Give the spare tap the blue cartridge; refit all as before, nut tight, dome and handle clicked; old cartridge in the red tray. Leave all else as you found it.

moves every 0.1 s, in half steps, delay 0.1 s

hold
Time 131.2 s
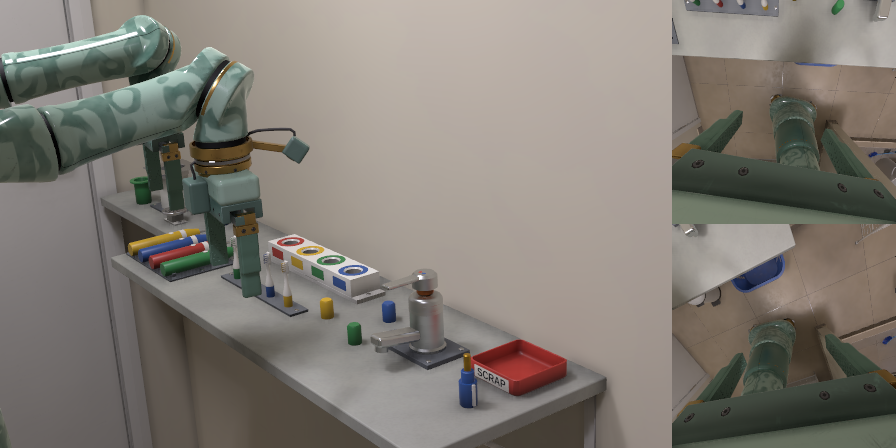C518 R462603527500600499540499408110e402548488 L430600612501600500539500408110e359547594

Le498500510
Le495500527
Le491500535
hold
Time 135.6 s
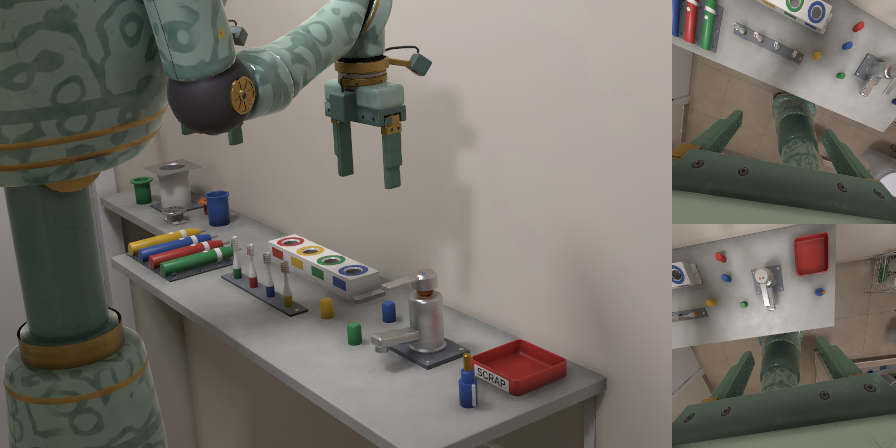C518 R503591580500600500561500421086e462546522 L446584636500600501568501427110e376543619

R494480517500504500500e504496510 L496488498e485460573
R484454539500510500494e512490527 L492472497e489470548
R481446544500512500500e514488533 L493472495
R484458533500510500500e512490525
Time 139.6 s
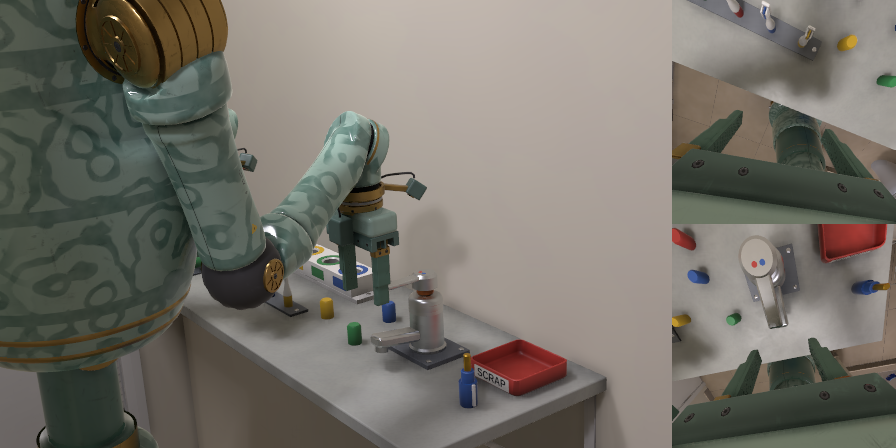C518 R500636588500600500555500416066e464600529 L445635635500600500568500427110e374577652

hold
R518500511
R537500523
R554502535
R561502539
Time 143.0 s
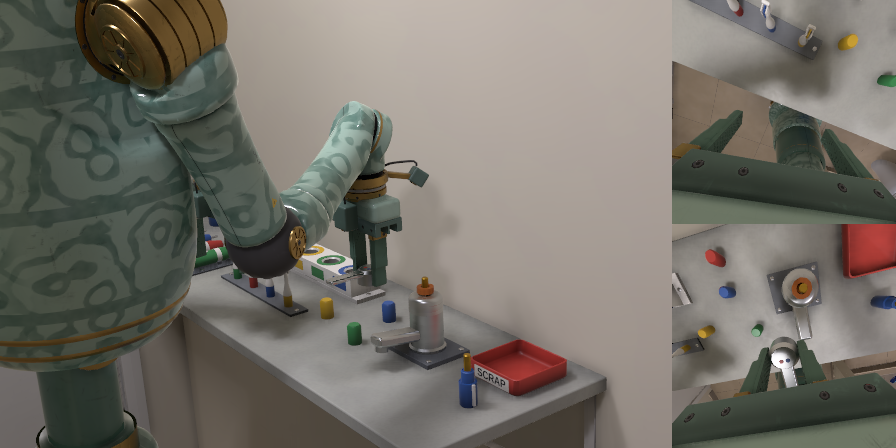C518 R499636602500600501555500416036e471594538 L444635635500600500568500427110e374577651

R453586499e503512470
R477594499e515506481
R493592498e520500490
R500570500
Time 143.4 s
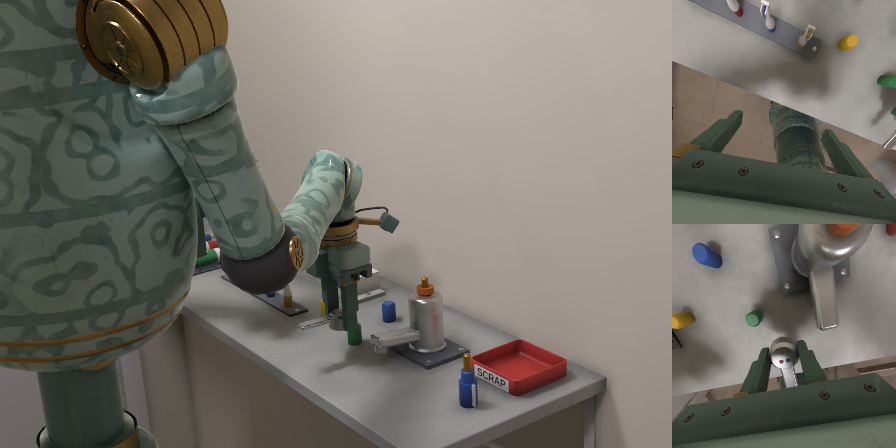C518 R490654601500600500555500416036e470597533 L445635635500600500568500427110e374577651

R503548500
R503532500
R501522499
R501510499
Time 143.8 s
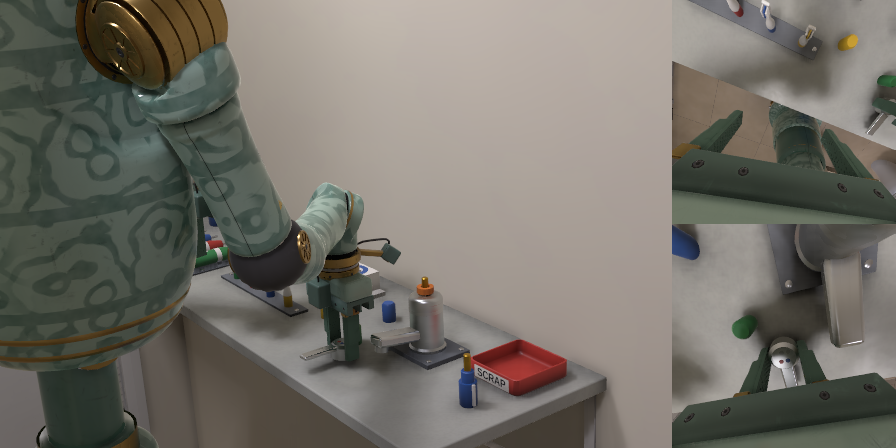C518 R490664601500600500555500416036e472596533 L445635635500600500568500427110e374577651

hold
R500500500
hold
R500500500500500500522
hold
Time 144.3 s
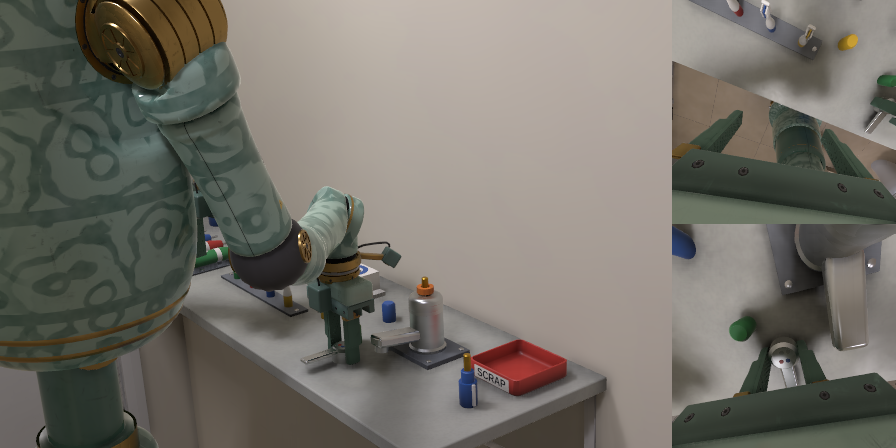C518 R491665601500600500555500416038e473596533 L444635635500600500568500427110e374577651

hold
hold
R499496499
R499476499
R501450499
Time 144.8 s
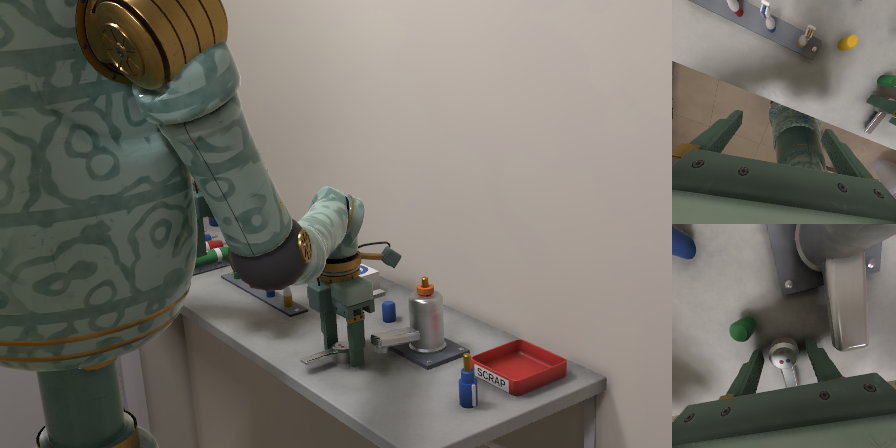C518 R491665601500600500555500416058e473596533 L445635635500600500568500427110e374577651

R501422499
R507404499500500500496
R524400500
R547410501497500500493e509486527
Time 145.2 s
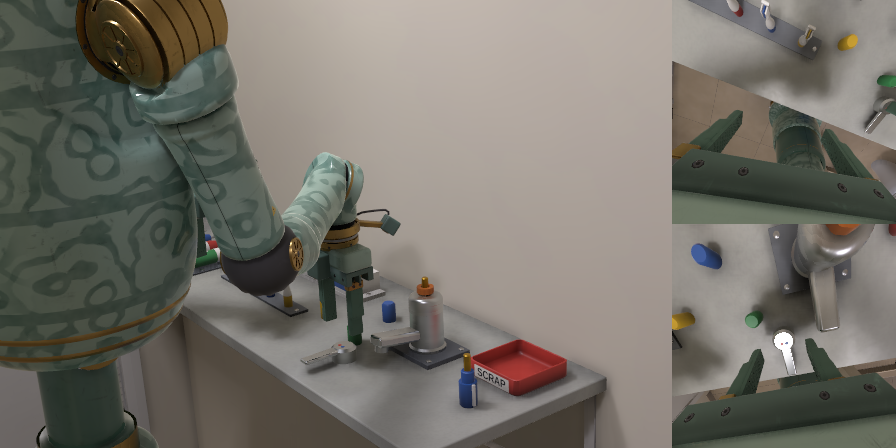C518 R491650601500600501555501416056e470597533 L444635635500600500568500427110e374577651

R573432503
R595456506499500499494
R605472505500500500500
R599484504
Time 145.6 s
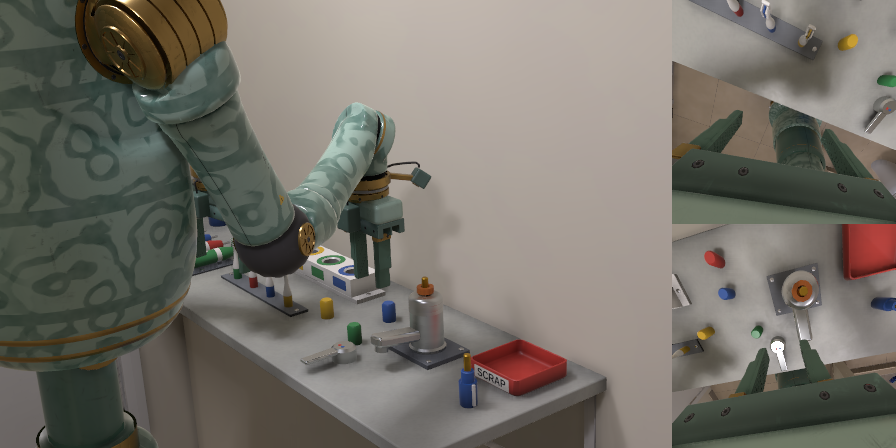C518 R505635602500600500555500416043e475593538 L444635635500600500568500427110e374577651

R569510504
R541534503
R517540501
R504534499
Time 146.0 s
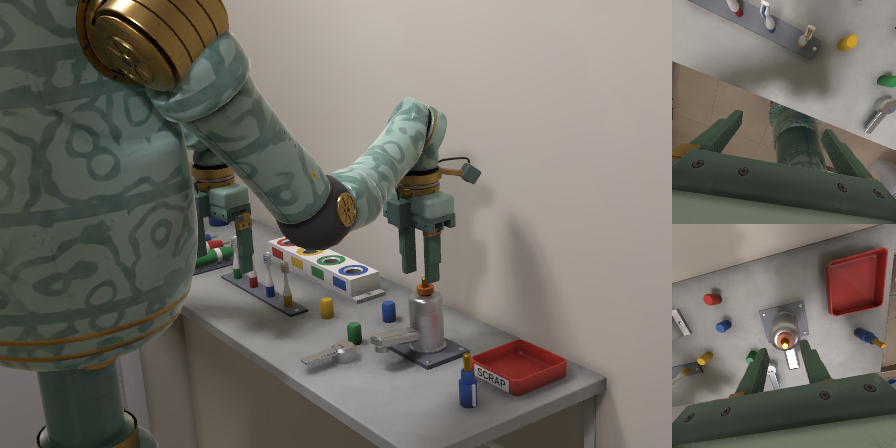C518 R522637603499600500555500416043e487587541 L445635635500600500568500427110e374577651

R499520499
hold
hold
hold
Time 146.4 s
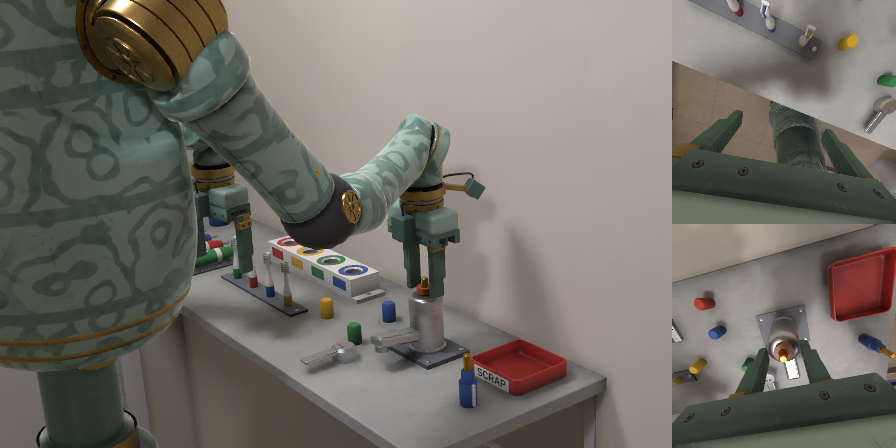C518 R522641603500600500555500416043e488587540 L445635635500600500568500427110e374577651

hold
R500500500500500500474
R500496500
R500478500
R499460499
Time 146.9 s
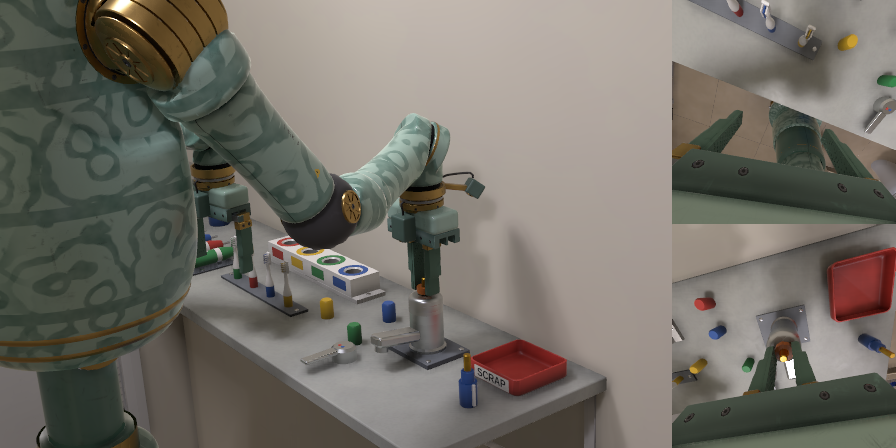C518 R522641603500600500555500416022e488587540 L445635635500600500568500427110e374577651

R496454487
R493460471500500500492
R488484446e480530461
R484512420
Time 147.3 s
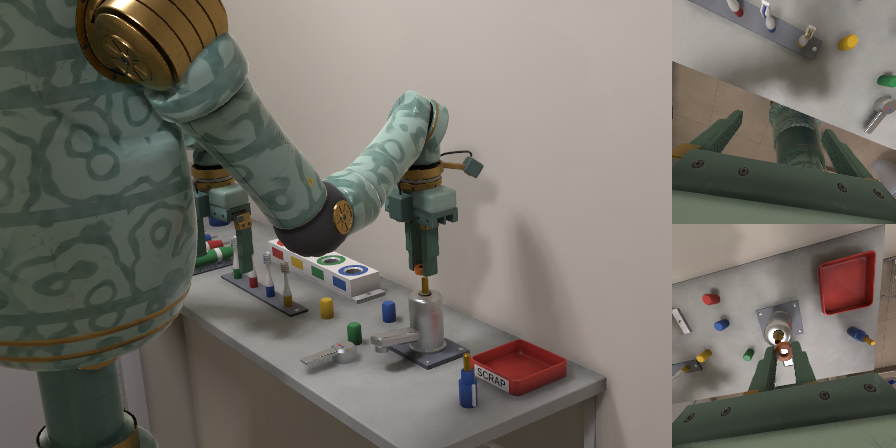C518 R521632599500600501555501416022e485589539 L445635635500600500568500427110e374577651

R481536411
R481552417
R486574440
R492590464
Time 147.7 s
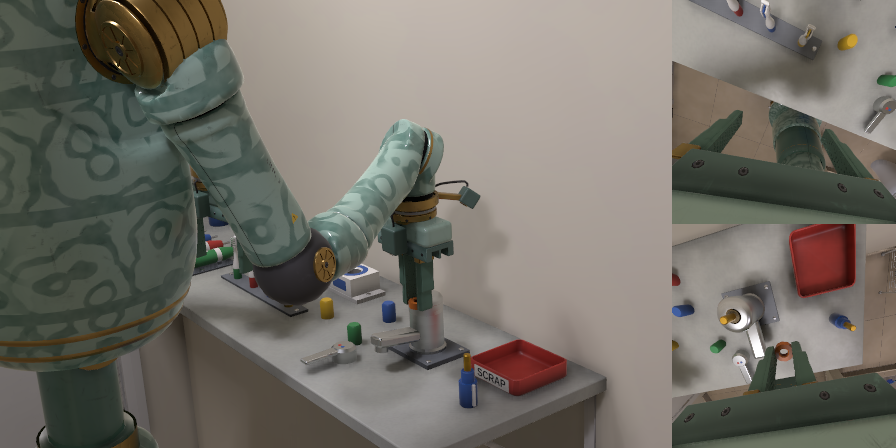C518 R517640582500600501555501416022e480597524 L444635635500600500568500427110e374577651

R496592484
R497584494
R500562500
R500542500
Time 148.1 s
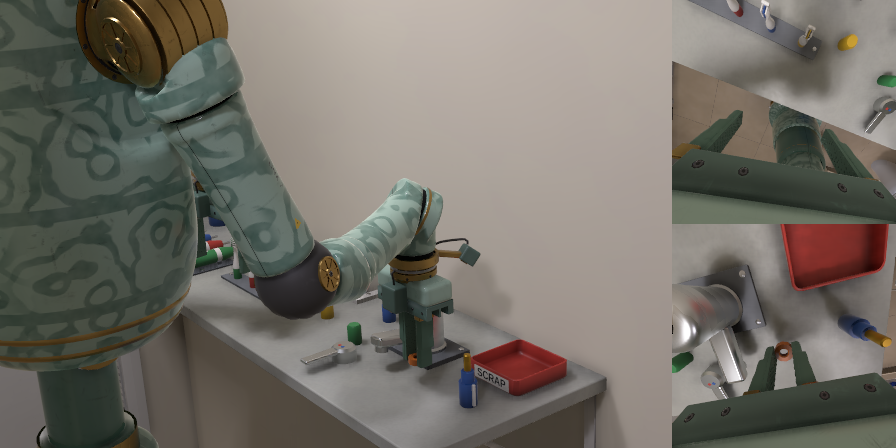C518 R517659579500600500555500416022e481598517 L445635635500600500568500427110e374577651

R500528500
R499520501
R500510500
hold
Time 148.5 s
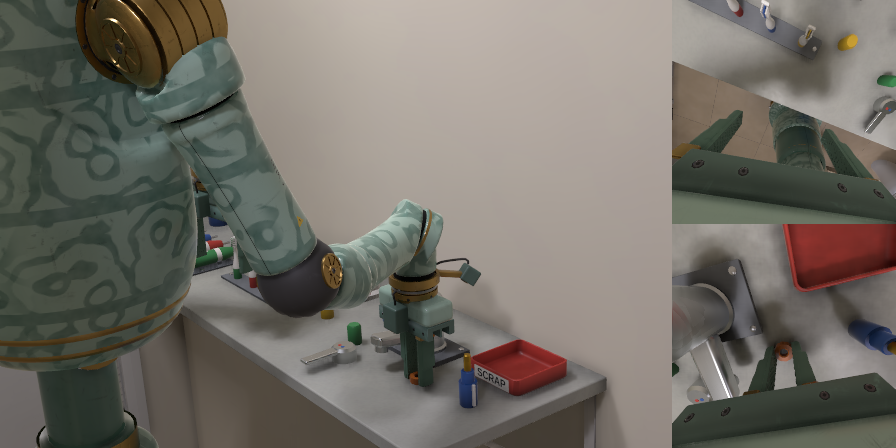C518 R517665579500600500555500416022e481598517 L445635635500600500568500427110e374577651

hold
R499500499500500500520
hold
hold
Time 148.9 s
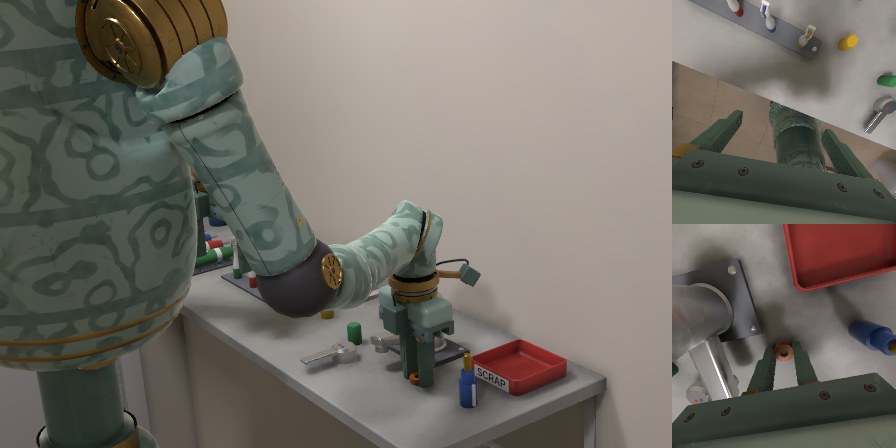C518 R517665579500600500555500416039e481598517 L445635635500600500568500427110e374577651

hold
R500488500
R500468500
R500442500
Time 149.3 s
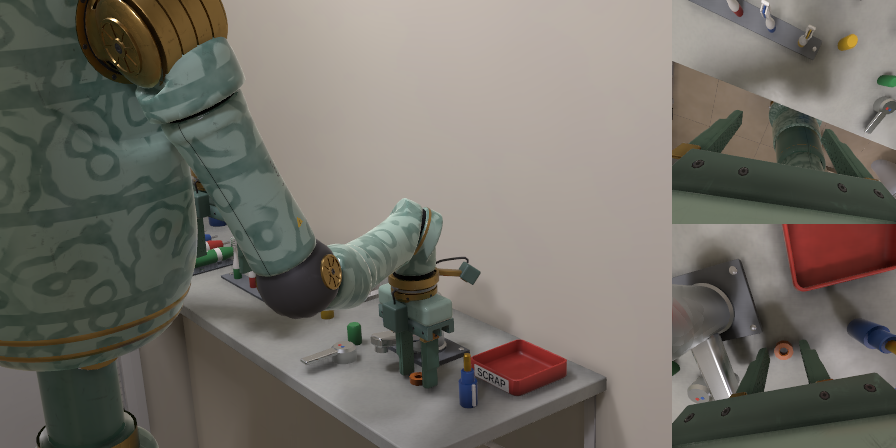C518 R517663579500600501555500416042e481598517 L445635635500600500568500427110e374577651

R500420500
R501408504499500501503e497500514
R504406516e500494533
R510416537499500499510
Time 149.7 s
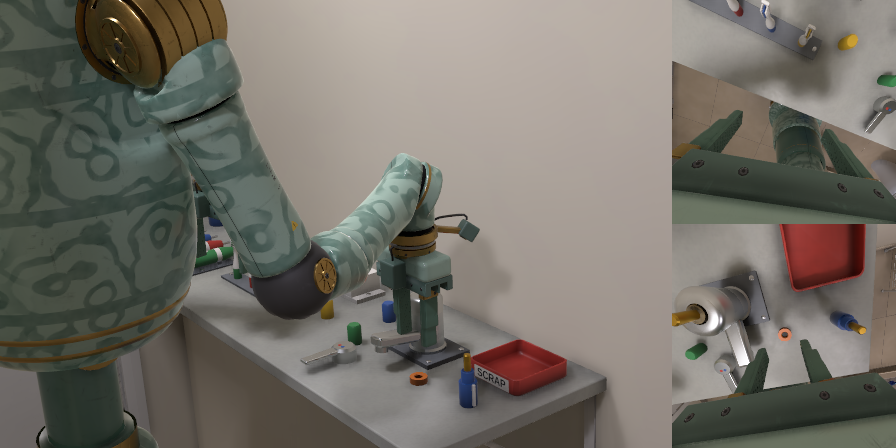C518 R517646579500600501555501416045e480599517 L444635635500600500568500427110e374577651

R516434564
R518454581499500501510
R519472589
R515498576500500500503
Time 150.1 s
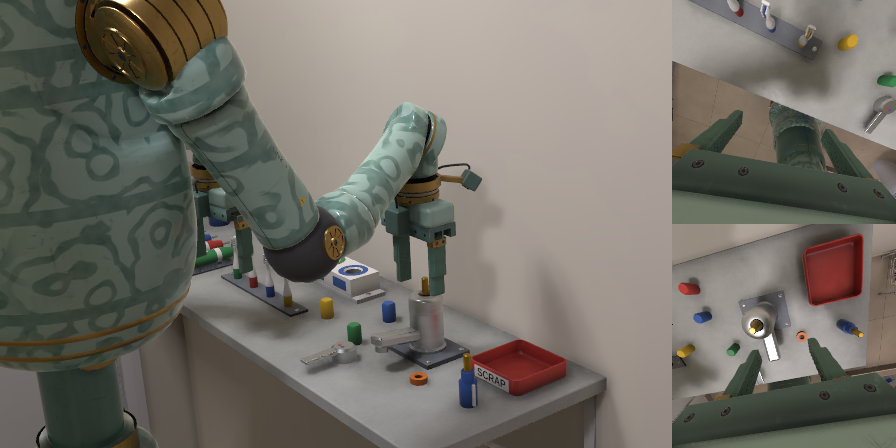C518 R520634594500600500555500416065e483593532 L444635635500600500568500427110e374577651

R508528550
R505548523
R502556509
R501552501
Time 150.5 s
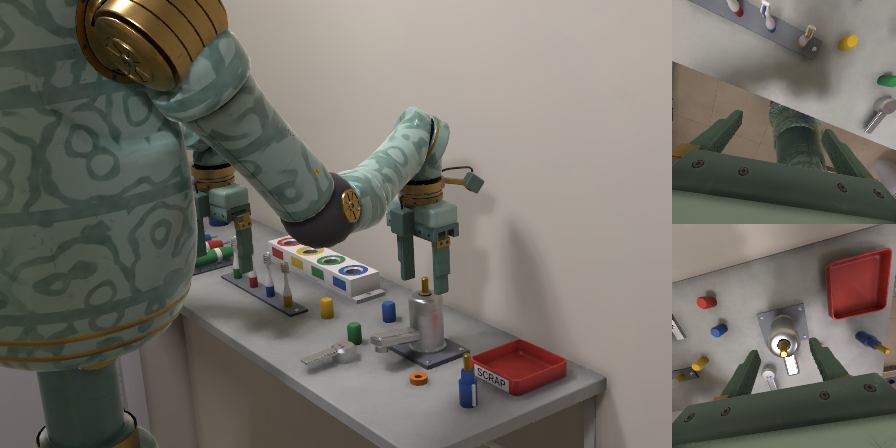C518 R522641603500600499555500416068e488587540 L444635635500600500568500427110e374577651

R499542499
R499526499
hold
hold
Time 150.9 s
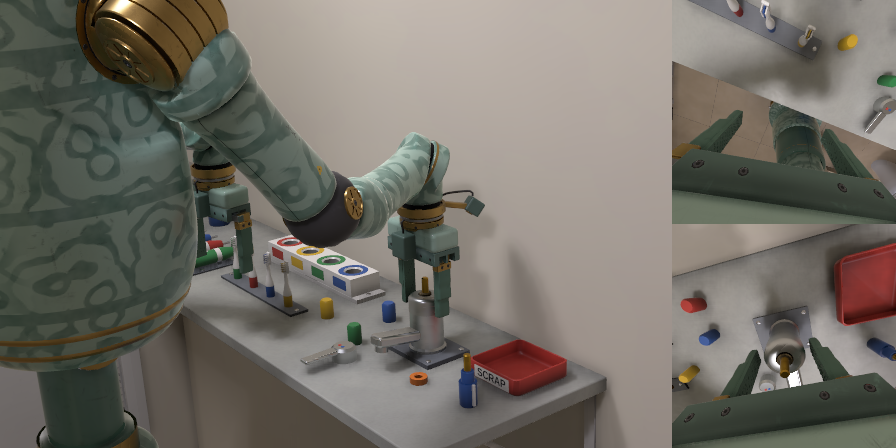C518 R522648603500600500555500416068e488586540 L445635635500600500568500427110e374577651

hold
R500500500500500500460
R500500500500500500460
R500500500500500500460
R499498501500500500490
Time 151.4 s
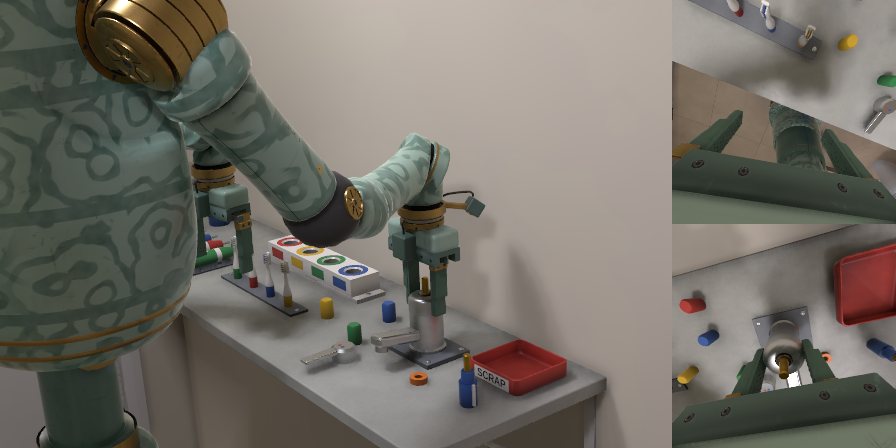C518 R522648603500600500555500416049e488586540 L445635635500600500568500427110e374577651

R499498501500500500490
R500490500501500499490
R500480500
R500470500
R499468499
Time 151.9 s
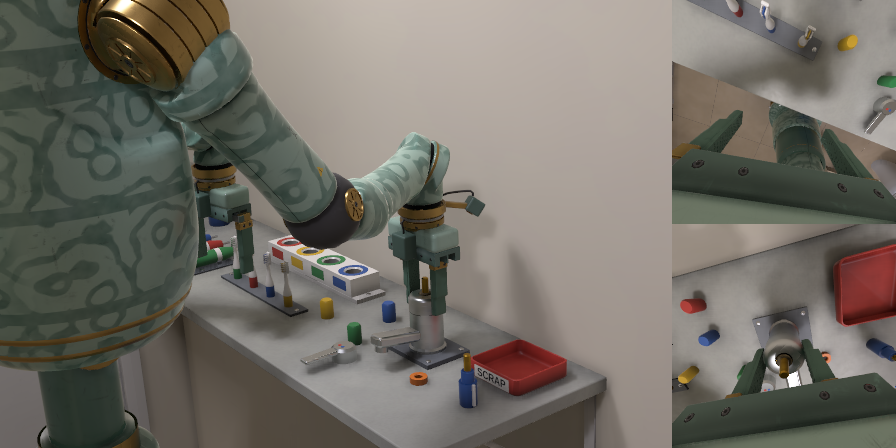C518 R522647603500600500555500416049e488587540 L445635636500600500568500427110e374577651

R499460499
R499450499
R495446494499500501500
R488450484e489508497
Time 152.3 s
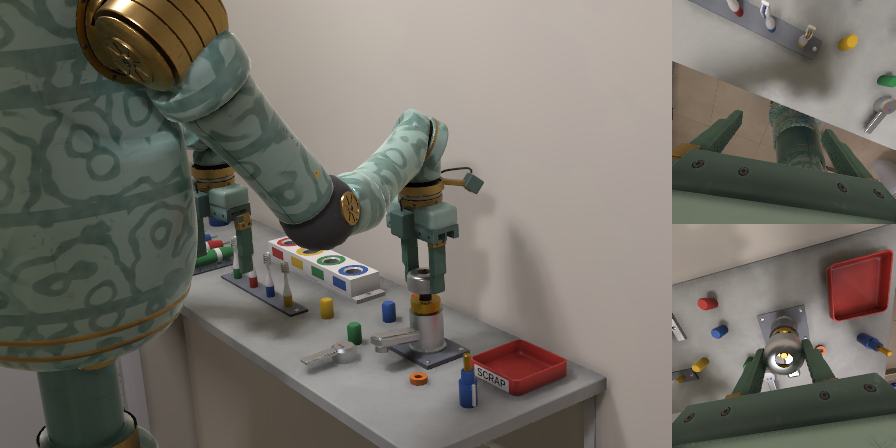C518 R522638603501600501555500416049e487587540 L445635635500600500568500427110e374577651

R469474463
R450500443
R437514431
R432520426
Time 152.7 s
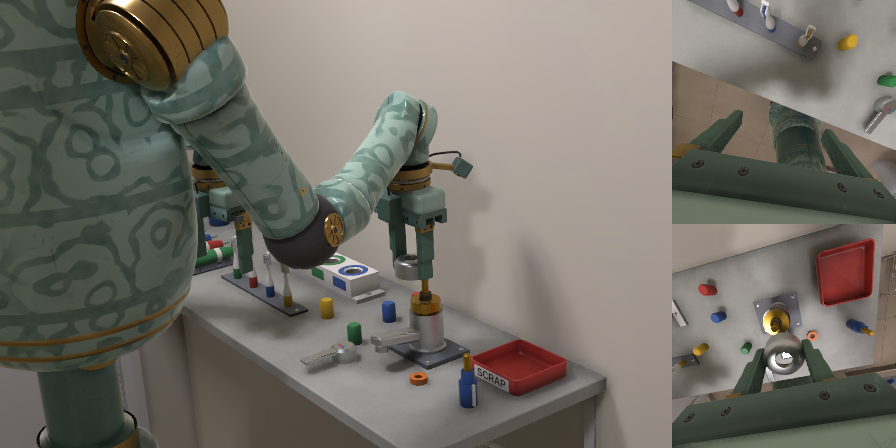C518 R516632596500600500555500416049e481593535 L445635635500600500568500427110e374577651

R435532426e442538428
R441548432499502501500e461530419
R455572451e486518426
R473588473
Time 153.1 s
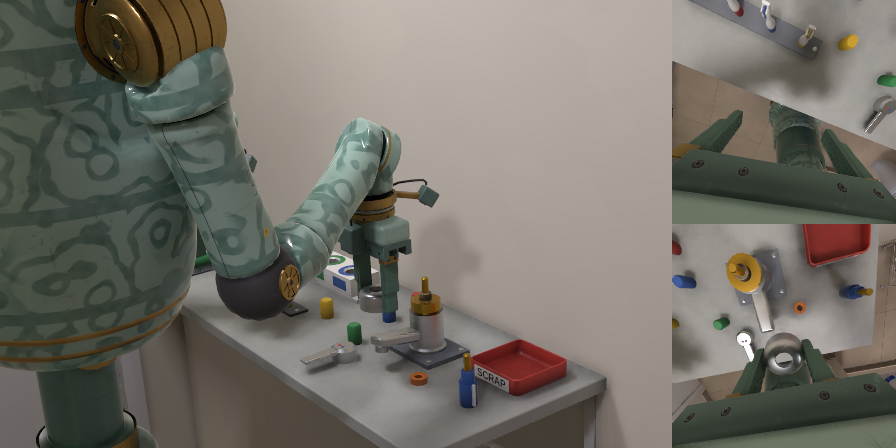C518 R502638581501600500555500416049e469601520 L444635635500600500568500427110e374577651

R488592490
R496584496
R499564499
R500542500
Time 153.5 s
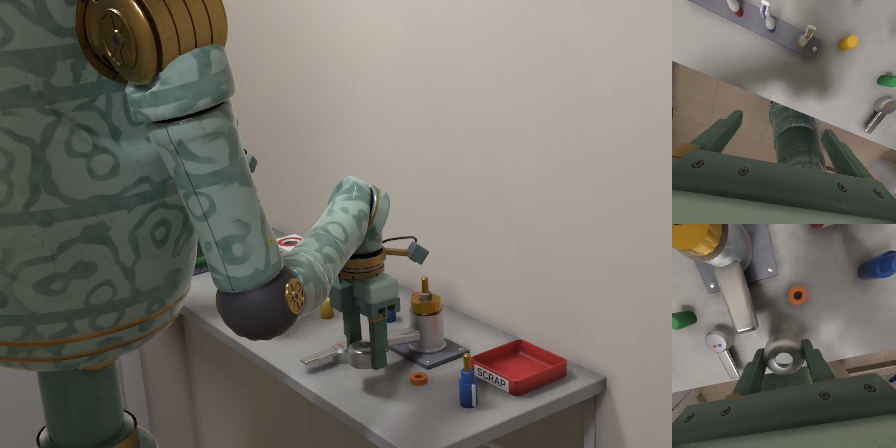C518 R499657577500600499554500416049e471602512 L445635635500600500568500427110e374577651

R500528500
R500520500
R500512500
hold
